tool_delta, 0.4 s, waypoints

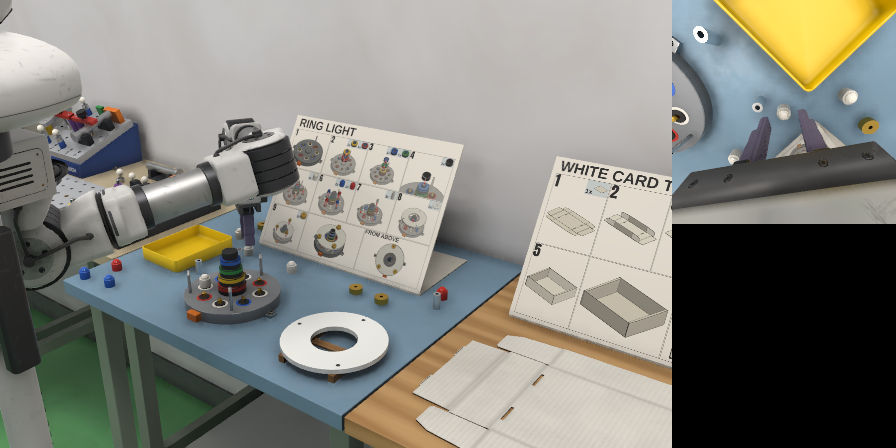R -200 623 1438, 0 100 0, -28 0 96, 39. Base. Camera 668, -1 38 92, 100 2 0

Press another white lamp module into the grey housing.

R500500529
